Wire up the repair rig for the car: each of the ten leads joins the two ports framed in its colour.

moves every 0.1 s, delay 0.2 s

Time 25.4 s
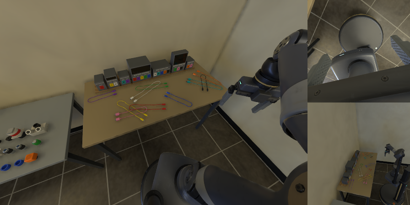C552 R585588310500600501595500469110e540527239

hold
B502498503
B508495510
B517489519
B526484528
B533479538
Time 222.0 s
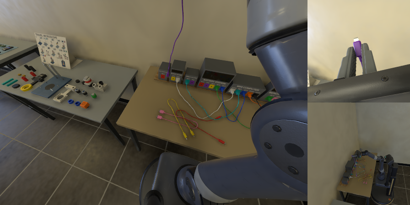C552 R522475379483502599599500517013e544527257

hold
hold
hold
hold
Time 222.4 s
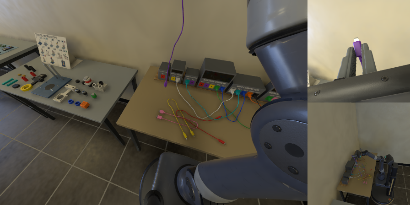C552 R522475379483502599599500517013e544527257

hold
hold
hold
hold
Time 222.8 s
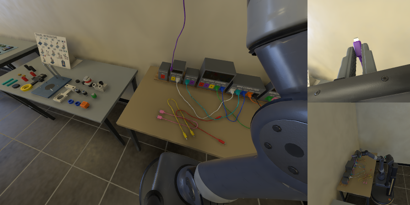C552 R522475379483502599599500517013e544527257

hold
hold
hold
hold
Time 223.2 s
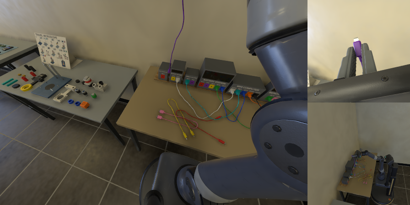C552 R522475379483502599599500517013e544527257

hold
hold
hold
hold
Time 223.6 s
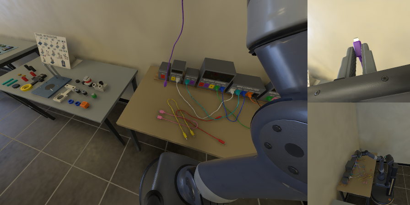C552 R522475379483502599599500517013e544527257

hold
hold
hold
hold
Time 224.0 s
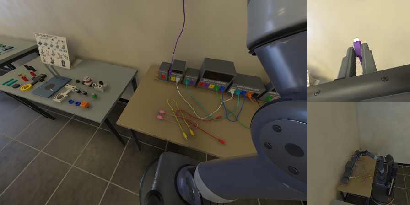C552 R522475379483502599599500517013e544527257

hold
hold
hold
hold
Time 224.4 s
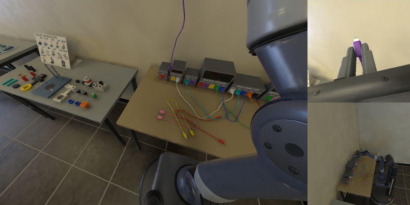C552 R522475379483502599599500517013e544527257

hold
hold
hold
hold
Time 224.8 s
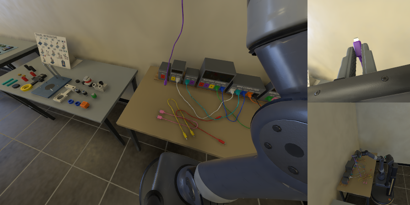C552 R522475379483502599599500517013e544527257

hold
hold
hold
hold
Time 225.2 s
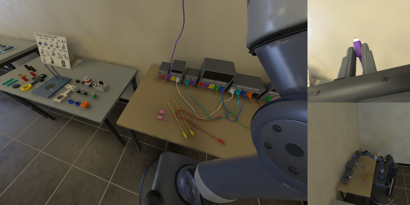C552 R522475379483502599599500517013e544527257

hold
hold
hold
hold
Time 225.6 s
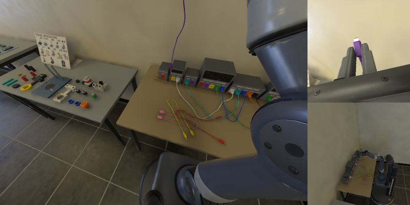C552 R522475379483502599599500517013e544527257

hold
hold
hold
hold
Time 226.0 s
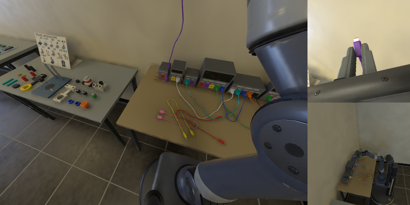C552 R522475379483502599599500517013e544527257

hold
hold
hold
hold
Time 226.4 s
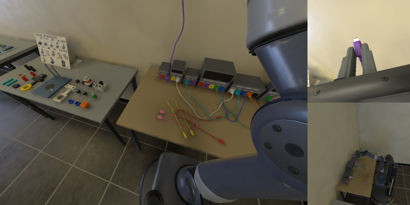C552 R522475379483502599599500517013e544527257

hold
hold
hold
hold
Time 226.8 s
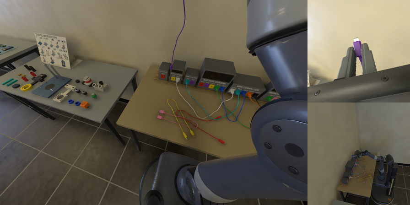C552 R522475379483502599599500517013e544527257

hold
hold
hold
hold
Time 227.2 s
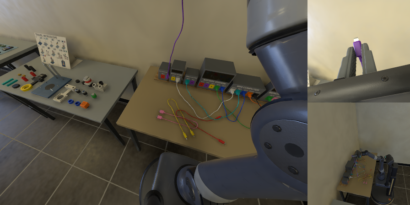C552 R522475379483502599599500517013e544527257

hold
hold
hold
hold
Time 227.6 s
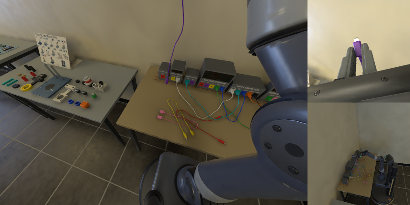C552 R522475379483502599599500517013e544527257

hold
hold
hold
hold
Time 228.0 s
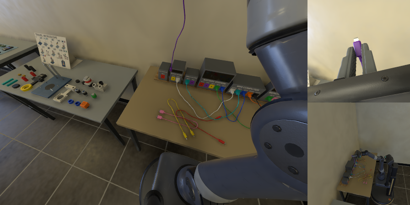C552 R522475379483502599599500517013e544527257

hold
hold
hold
hold
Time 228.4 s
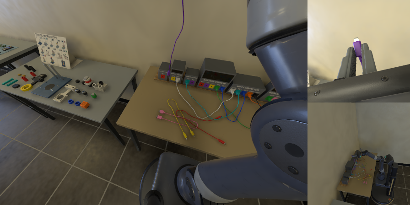C552 R522475379483502599599500517013e544527257

hold
hold
hold
hold
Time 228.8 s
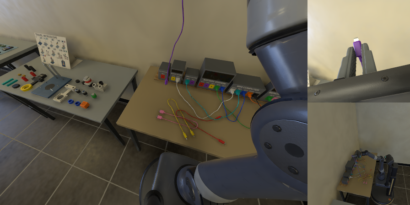C552 R522475379483502599599500517013e544527257

hold
hold
hold
hold
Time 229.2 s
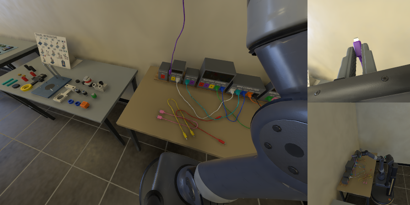C552 R522475379483502599599500517013e544527257

hold
hold
hold
hold
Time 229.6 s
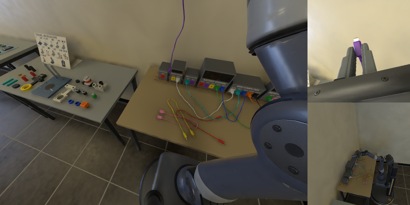C552 R522475379483502599599500517013e544527257

hold
hold
hold
hold
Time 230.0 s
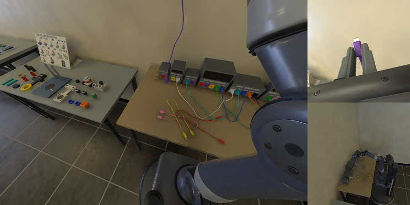C552 R522475379483502599599500517013e544527257

hold
hold
hold
hold
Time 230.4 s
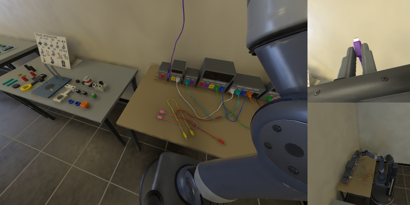C552 R522475379483502599599500517013e544527257

hold
hold
hold
hold
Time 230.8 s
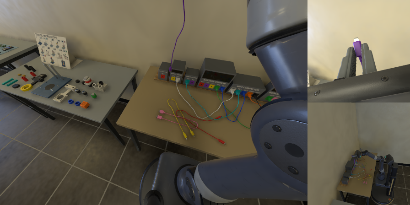C552 R522475379483502599599500517013e544527257

hold
hold
hold
hold
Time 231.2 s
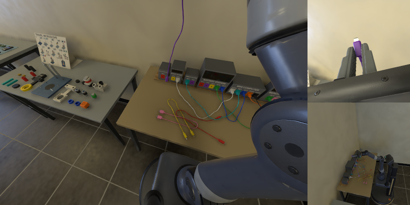C552 R522475379483502599599500517013e544527257

hold
hold
hold
hold
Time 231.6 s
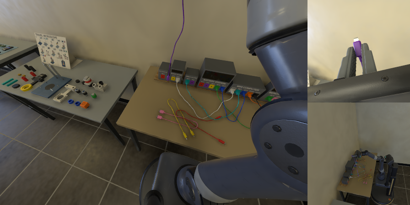C552 R522475379483502599599500517013e544527257

hold
hold
hold
hold
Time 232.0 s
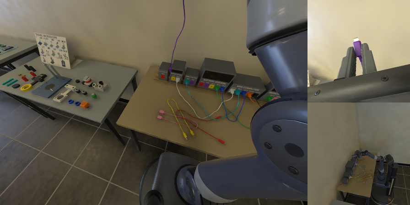C552 R522475379483502599599500517013e544527257

hold
hold
hold
hold
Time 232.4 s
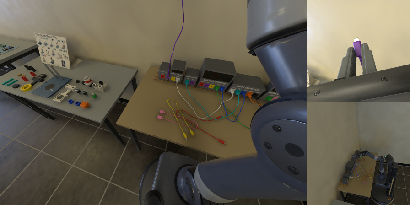C552 R522475379483502599599500517013e544527257

hold
hold
hold
hold
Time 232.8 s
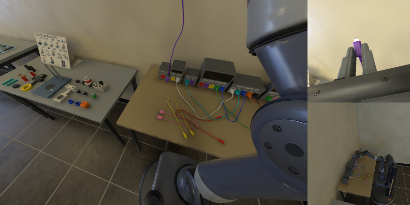C552 R522475379483502599599500517013e544527257

R500501499500499500500
R498508499498499499500
R494517499496499499500
R488530499491498498500
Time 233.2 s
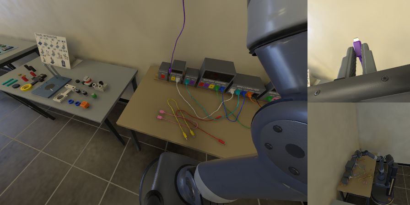C552 R521477379482503598598500518013e544527256

R484543500486497497500
R482555500482496496500
R483562498479495495500
R489564496478496495500
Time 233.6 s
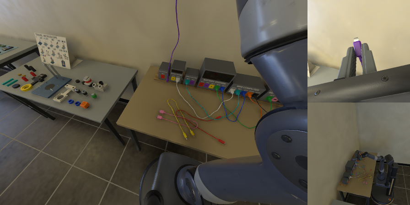C552 R515495380479522595598499522013e544526255

R496565494479498495500
R506565492482502496500
R515562490485506497500
R524558488487509497500
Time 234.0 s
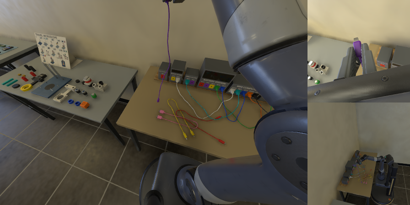C552 R513527377481553583597500523013e544526254

R531555488488512498500
R536552488488513499500
R538551488488513499500
R539550488489513499500
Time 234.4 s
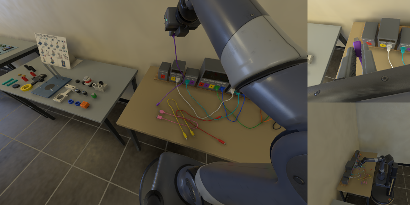C552 R527551372495568573600500506013e545526249

R539550490490513500500
R540549492491511500500
R540550494492509500500
R539548496494507501500
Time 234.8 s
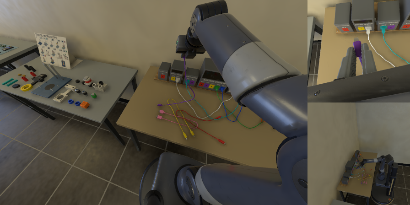C552 R544573369507578563599500488013e545526248

R539549498495507501500
R539548500495506500500
R539547501496505500500
R540548502496505501500
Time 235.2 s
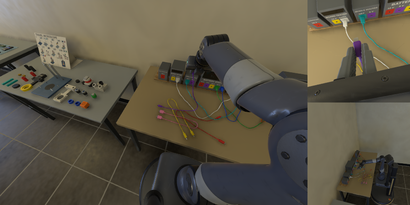C552 R560594369512582555598500479013e546526254

R540547504496505501500
R540546507497504501500
R540545509498504500500
R539542514498503500500
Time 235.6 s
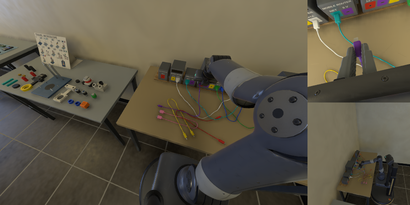C552 R576613371514585550596500473013e550528267

R538539520
R535535525
R529527526500500500500
R520517523
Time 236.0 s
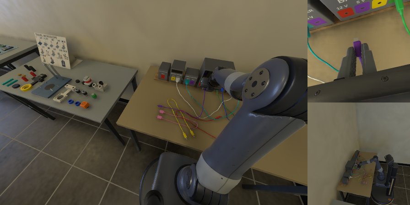C552 R594632381515586548596500471013e559535284

R511509518
R504502510
R501499503
hold
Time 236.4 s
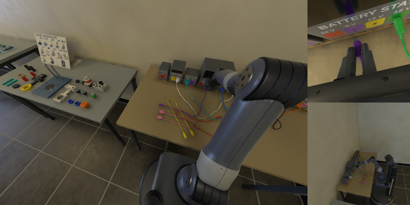C552 R598636387515586548596500471013e563541293

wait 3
R499498499
hold
R499499499
hold
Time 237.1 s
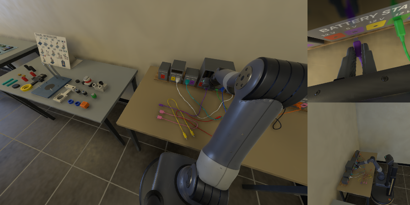C552 R598635387515586548596500471013e563540293

hold
R502499502500501500500
R504500504500502500500
R504500504
R502499503
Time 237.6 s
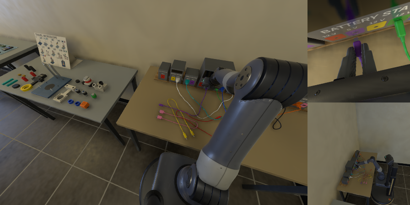C552 R598636388516586548595500469013e563541294

R502499504
R502500504
R502499506
R503500508501500499500
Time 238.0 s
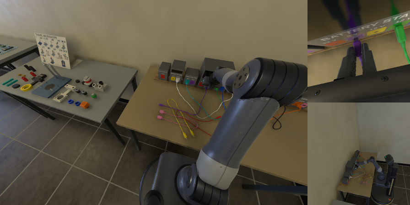C552 R599636390516587547595500469013e564542295

R504500510502500499500
R504500510503500499500
hold
hold
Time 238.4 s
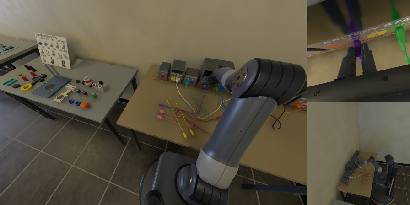C552 R600636392516587547595500469013e564543297

R502499504501500500500
R501499501
R500499499
R500499498
R500499498
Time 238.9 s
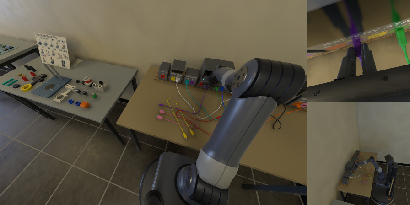C552 R600635392516587547595500469013e564543296

hold
hold
R500499498499500500510
R500499498499500500509
R500499498500500500500
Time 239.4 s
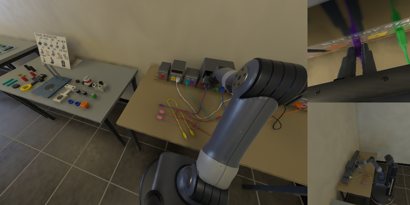C552 R600636391516586548595500469013e564543295

hold
R499496497
R498489494
R493483488500499500500
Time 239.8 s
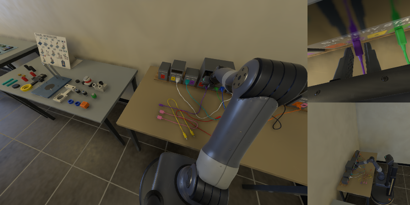C552 R600635391516586548595500469022e564542295

R485480480500496500500
R472483476500488500500
R459490476500478500500
R451497479500472501505
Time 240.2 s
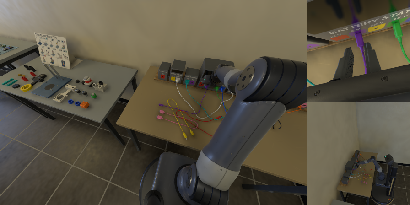C552 R593628384512586549597499477022e560536286

R449499481499470501500
R448499481499470500500
R448499481500470501500
R449500480500469501500
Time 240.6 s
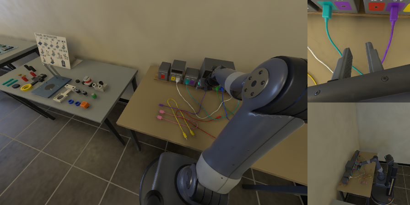C552 R574627376493587550599499515027e555532278

R449500480499469501500
R449500480499470501500
R450500480500470500500
R450502480500469500500
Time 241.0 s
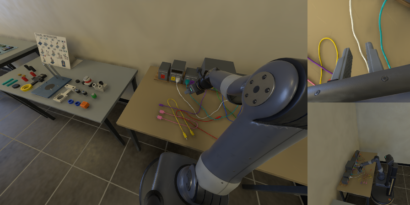C552 R551627368472587541582500557027e551531275

R450504480499469501500
R454509482499472501500
R458515486500477501500
R468518491500484501500
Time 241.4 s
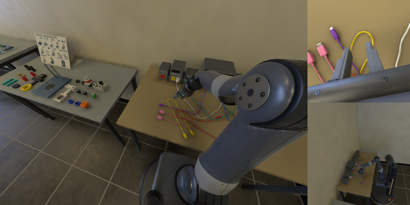C552 R527629358456587522544500590027e548531276

R481518496500492500500
R492512499500498500500
R497505499
hold
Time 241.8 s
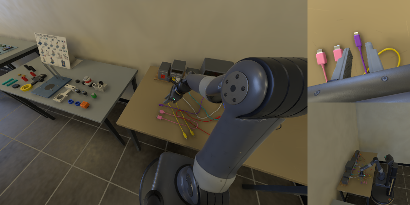C552 R517636356453587515531500595027e545533282

hold
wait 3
R502500500
hold
hold
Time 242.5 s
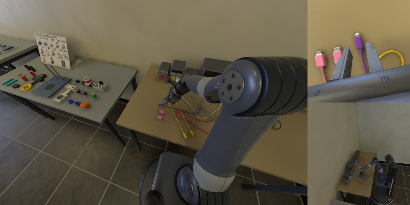C552 R517637356453587516531500595027e545533282

hold
R493508500500501500500
R486517501500502500500
R488519501
R495516500
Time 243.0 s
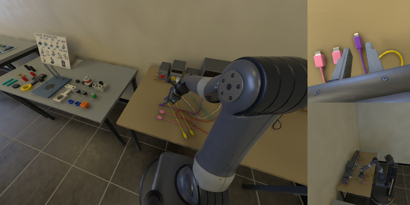C552 R514641357453587516532500595027e544534284

R500512500
R500508500
R500504499
hold
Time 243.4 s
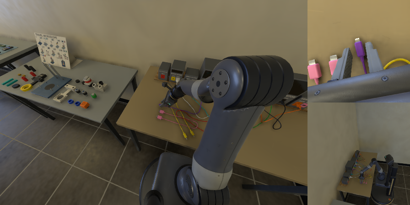C552 R513646357453587516533500595027e543536288

R501500499
R501500499500500500473
hold
hold
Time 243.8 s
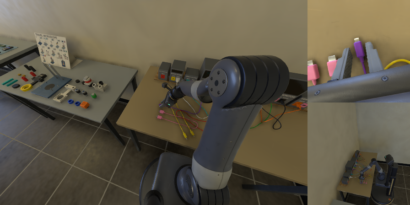C552 R513647357453587516533500595026e543536289

hold
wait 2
R500498500
R500493500
R501486500
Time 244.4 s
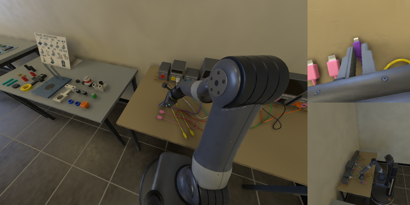C552 R513647357453587516533500595013e543536289

R501480499
R501477499
R500485500
R500494500
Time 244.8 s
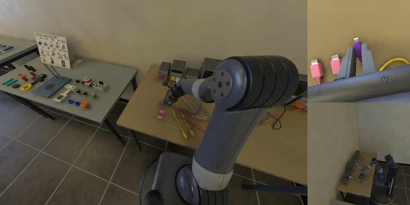C552 R513639357453587516533500595013e544534284

hold
hold
R503492500500501500500
R505484502500502500500
